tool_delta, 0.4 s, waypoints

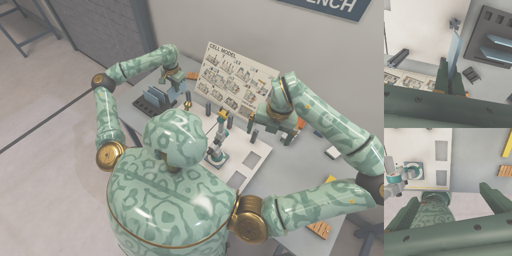R 210 592 373, -1 100 0, 90 0 -43, 110. L -129 729 753, 3 100 5, -77 -1 63, 3. Base. Camera 909, -6 82 57, 100 7 0

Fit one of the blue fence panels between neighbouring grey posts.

R500500500 L501497508501500503497 B500500500
